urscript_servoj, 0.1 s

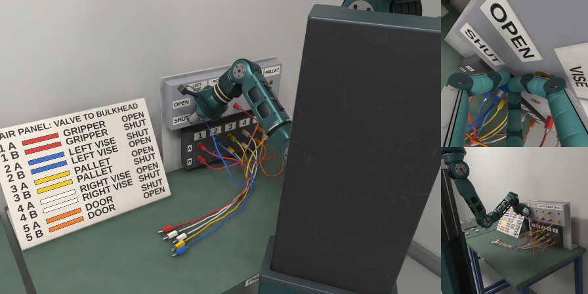R joints -52 12 112 29 -91 63, 362 421 220, 57 53 -63, 82 -42 40, 3, tips 0 -15 149, -1 0 143, -12 7 150. Torso joints 827. Base. Camera -675 63 739, 83 23 -50, 29 -96 5
servoj([-0.9144, 0.2053, 1.9599, 0.4999, -1.5820, 1.0940])
rq_move(250)
set_thumb([0.000, -0.015, 0.149])
set_index([-0.001, 0.000, 0.143])
set_middle([-0.012, 0.007, 0.150])
set_torso([0.827])
set_base([0.000, 0.000, 0.0000])

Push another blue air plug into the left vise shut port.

servoj([-0.9152, 0.1927, 1.9734, 0.4989, -1.5797, 1.0951])
rq_move(156)
set_thumb([0.000, -0.038, 0.152])
set_index([0.036, 0.021, 0.152])
set_middle([-0.031, 0.017, 0.153])
set_base([0.000, 0.000, -0.0002])
